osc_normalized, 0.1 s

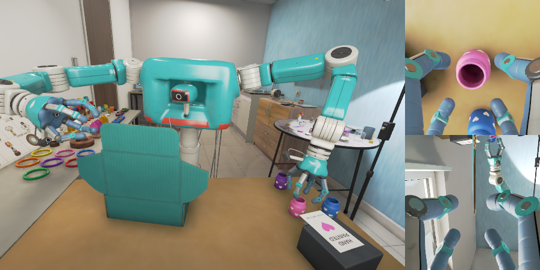R 535 -144 288, -6 97 -25, -69 14 71, 44, tips 0 -28 122, 29 0 123, 0 29 123, -29 0 123. L 379 447 80, 12 -16 -98, -68 -74 4, 63, tips 0 38 123, 38 0 123, 0 -38 123, -39 0 123. Base. Camera 919 182 425, -94 -11 -32, -14 99 6

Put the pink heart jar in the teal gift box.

[0.000, 0.000, 0.000, 0.000, 0.000, 0.000, 0.29, 0.000, 0.000, 0.000, 0.000, 0.000, 0.000, 0.000, 0.000, 0.000, 0.000, 0.000, 0.000, 0.004, 0.000, -0.044, -0.004, 0.015, 0.001, 0.15, 0.000, 0.000, 0.000, 0.000, 0.000, 0.000, 0.000, 0.000, 0.000, 0.000, 0.000, 0.000, 0.000, 0.000, 0.000]
